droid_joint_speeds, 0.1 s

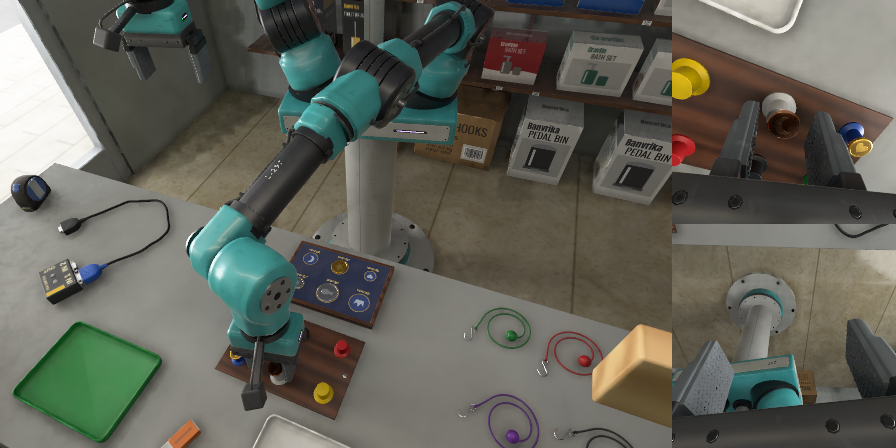R joints -13 11 114 -22 62 25, 494 -270 316, 0 0 -100, 0 -100 0, 94. L joints -21 83 32 -23 67 29, 847 -37 37, 13 0 -99, -1 -100 0, 40. Camera 1085 135 641, -65 -16 -74, -19 98 -5

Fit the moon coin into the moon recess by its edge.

[0.00, 0.00, 0.00, 0.00, 0.00, 0.00, 0.00, 0.00, 0.00, 0.00, 0.00, 0.00, 0.00, 0.77]
